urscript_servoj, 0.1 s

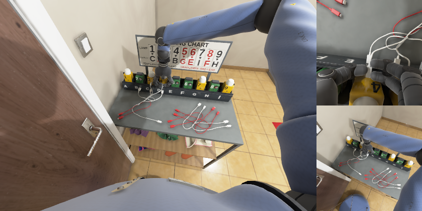R joints 102 17 -115 92 -69 10 78, 802 -12 101, 0 0 -100, 7 100 0, 5, tips 0 -15 158, 15 11 160, -15 13 161. Torso joints 706. Base. Camera 134 -1 714, 62 2 -79, 3 -100 0
servoj([1.7764, 0.2989, -2.0011, 1.5990, -1.1988, 0.1832, 1.3587])
rq_move(247)
set_thumb([0.000, -0.015, 0.158])
set_index([0.015, 0.011, 0.160])
set_middle([-0.015, 0.013, 0.161])
set_torso([0.706])
set_base([0.000, 0.000, 0.0000])

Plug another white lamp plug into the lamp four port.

servoj([1.7760, 0.2991, -2.0010, 1.6003, -1.1993, 0.1840, 1.3595])
rq_move(215)
set_thumb([0.000, -0.027, 0.159])
set_index([0.015, 0.025, 0.159])
set_middle([-0.015, 0.025, 0.160])
set_base([0.000, 0.000, -0.0002])
